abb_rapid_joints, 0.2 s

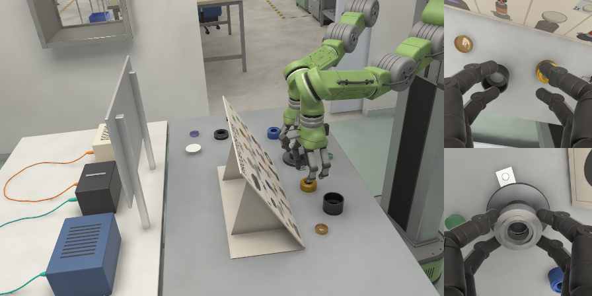R joints -37 20 42 30 144 111 -154, 504 124 904, 0 0 -100, 91 -42 0, 41, tips 19 -28 146, 18 29 146, -18 29 146, -18 -29 146. L joints 18 15 46 45 131 133 -154, 570 354 972, 0 -1 -100, 5 -100 1, 48, tips 18 32 147, 18 -32 146, -18 -32 146, -18 32 146. Torso joints 805. Base. Camera 982 1182 1625, -17 -83 -53, -96 25 -8
T_ROB_R: MoveAbsJ [-37.1,20.1,41.7,29.5,144.1,111.2,-154.3], vmax, fine, tool0;
T_ROB_R: g_MoveTo 41.4;
T_ROB_R: Set_thumb [19.0,-28.3,146.4];
T_ROB_R: Set_index [18.4,29.1,146.0];
T_ROB_R: Set_middle [-18.4,28.6,146.3];
T_ROB_R: Set_ring [-18.4,-28.7,146.1];
T_ROB_L: MoveAbsJ [17.8,14.7,46.1,44.7,131.1,133.4,-154.1], vmax, fine, tool0;
T_ROB_L: g_MoveTo 47.6;
T_ROB_L: Set_thumb [18.4,32.0,146.7];
T_ROB_L: Set_index [18.4,-31.6,146.2];
T_ROB_L: Set_middle [-18.4,-31.6,146.2];
T_ROB_L: Set_ring [-18.4,31.7,146.1];
Set_torso [805.4];
Set_base [0.0,0.0,0.0];

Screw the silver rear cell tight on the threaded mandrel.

T_ROB_R: MoveAbsJ [-37.1,20.4,39.6,32.3,143.4,112.4,-127.9], vmax, fine, tool0;
T_ROB_R: g_MoveTo 26.3;
T_ROB_R: Set_thumb [18.7,-17.1,143.6];
T_ROB_R: Set_index [18.4,13.6,142.2];
T_ROB_R: Set_middle [-18.4,13.0,142.5];
T_ROB_R: Set_ring [-18.4,-13.2,141.8];
T_ROB_L: MoveAbsJ [17.8,14.8,45.9,44.9,131.0,133.4,-154.1], vmax, fine, tool0;
T_ROB_L: Set_thumb [18.4,31.9,147.0];
T_ROB_L: Set_index [18.4,-31.9,146.2];
T_ROB_L: Set_middle [-18.4,-31.9,146.2];
T_ROB_L: Set_ring [-18.4,32.0,146.2];
Set_base [-0.1,0.1,0.0];
